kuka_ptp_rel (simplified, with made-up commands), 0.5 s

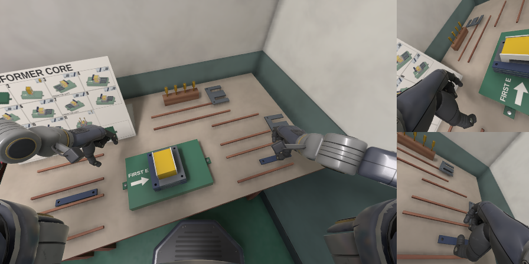R joints 85 94 -114 133 37 -47 74, 385 -259 94, 6 5 -100, 100 -3 5, 16, tips 17 25 106, 17 69 108, 6 44 75, -10 40 66, -21 39 60. L joints 99 93 -102 125 84 -43 8, 360 295 111, -6 -3 -100, -94 35 4, 47, tips 16 -5 124, 15 -90 126, 7 -44 74, -10 -40 66, -22 -39 60. Torso joints 521. Base. Head 0 55. Camera 104 0 592, 57 0 -82, 0 -100 0

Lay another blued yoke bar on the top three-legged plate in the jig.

R: PTP_REL {A1 -0.80, A2 7.54, A3 3.66, A4 -0.15, A5 10.28, A6 1.05, A7 -4.65}
R: GRIP(16.1)
L: PTP_REL {A1 1.77, A2 -4.91, A3 2.05, A4 -9.97, A5 20.74, A6 -12.78, A7 -39.33}
L: GRIP(48.5)
L: SET_thumb({thumb_x -1.3, thumb_y 1.0, thumb_z 0.0})
